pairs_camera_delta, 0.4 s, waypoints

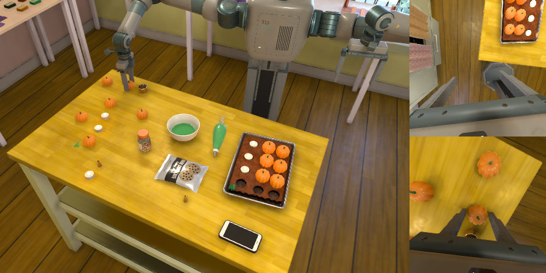R -409 -282 1762, -2 71 71, 20 -69 70, 71. L 599 -226 1308, -2 71 71, -98 -15 13, 128. Base. Camera 1075, 2 -71 -71

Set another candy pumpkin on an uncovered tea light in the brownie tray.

R: position x=+0 y=+1 z=+2 grip=-18 | L: position x=+0 y=+0 z=+0 | base forward=+0 left=+0 turn_left=+0.0
